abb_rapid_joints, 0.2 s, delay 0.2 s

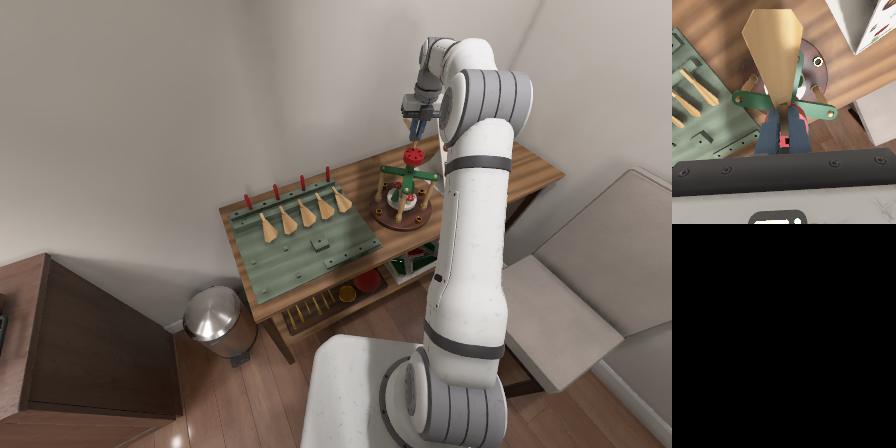R joints 0 45 61 0 74 -7, 736 4 289, 0 0 -100, 12 -99 0, 9. Torso joints 532. Camera -2 159 776, 61 7 -79, 12 -99 0
MoveAbsJ [-0.3,45.3,60.5,0.1,74.5,-6.9], vmax, fine, tool0;
g_MoveTo 8.7;
Set_torso [532.4];

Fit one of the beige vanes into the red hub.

MoveAbsJ [-0.3,45.6,61.0,0.1,73.7,-7.0], vmax, fine, tool0;
g_MoveTo 0.1;
